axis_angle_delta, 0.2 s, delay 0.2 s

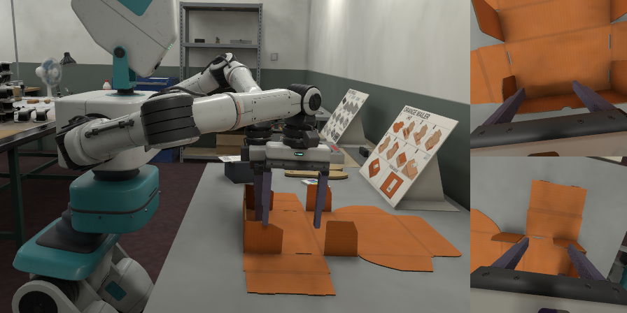R 497 -237 83, -3 0 -100, -100 -4 3, 99. L 428 -62 52, 5 5 -100, 4 -100 -4, 120. Base. Camera 418 -1122 421, -5 97 -22, 100 6 2

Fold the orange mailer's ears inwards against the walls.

right position: 0.2 -0.1 -0.9; rotation: -0.04 -1.00 -0.07 1.8; gripper: 9.9
left position: -3.2 -0.1 5.3; rotation: 0.08 -1.00 0.00 7.4
base: 0.0 0.0 0.0
